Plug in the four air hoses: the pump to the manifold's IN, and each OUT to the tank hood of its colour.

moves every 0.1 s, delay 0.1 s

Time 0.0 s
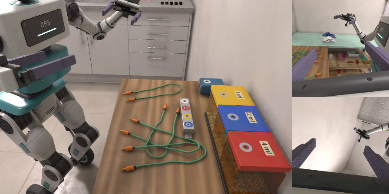C535 R442566393558507582419518556128e359618361 L469574513479507402405476519128e427617591

hold
B503500504
B509500513
B513500520
B510500515
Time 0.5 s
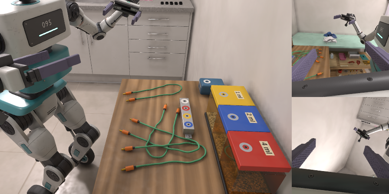C535 R448566394555507583417518553128e366618359 L471574515482507402404476516128e427617592

B504500506
B501500501
B501500502
B502500504
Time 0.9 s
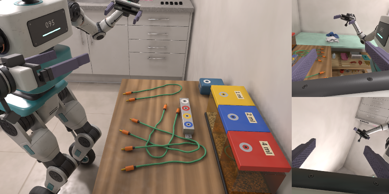C535 R450566395554507584416518552128e369618359 L472573515484507402404476514128e426617592

B503500506
B505500507
B506500508
B506500509
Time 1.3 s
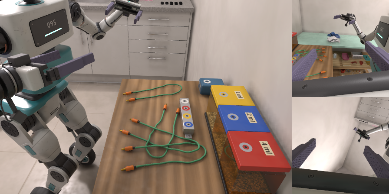C535 R454566395552507585415518550128e374618358 L473574517486507401404476512128e426617592

B507500510
B508500512
B508500513
B509500513
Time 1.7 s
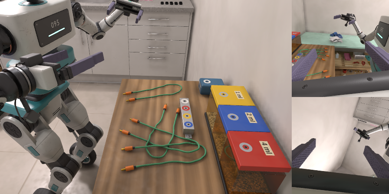C535 R461566398548507587413518547128e381618357 L475574519490507401403476508128e425617593

B509501514
B510501515
B510500515
B510500515
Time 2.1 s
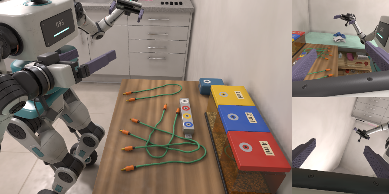C535 R467566400545507589412518543128e391618356 L477574522494507400403476505128e424617594

B510500516
B511500516
B511500516
B511500516
